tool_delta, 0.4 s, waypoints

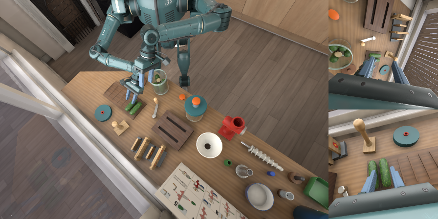R -322 808 373, -45 72 -52, -78 -3 63, 38. L -169 597 363, -27 86 -43, -53 -51 -68, 50. Base. Camera 885, -13 93 34, 99 14 0

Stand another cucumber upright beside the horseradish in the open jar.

R500500500500500500500 L516561479474506470504 B500500500
